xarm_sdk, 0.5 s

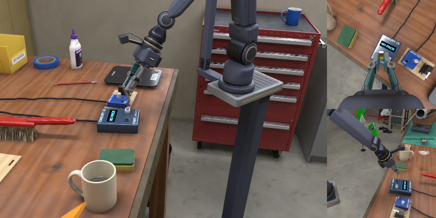R 515 -84 145, 55 -6 -83, -15 -99 -3, 10. Camera 995 722 604, -53 -69 -50, -80 59 3
arm.set_servo_cartesian([515.4, -83.5, 144.5, -178.1, -33.5, -9.5])
arm.set_gripper_position(91)

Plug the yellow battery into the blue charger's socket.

arm.set_servo_cartesian([502.7, -94.5, 130.2, -178.4, -44.6, -27.4])
arm.set_gripper_position(4)
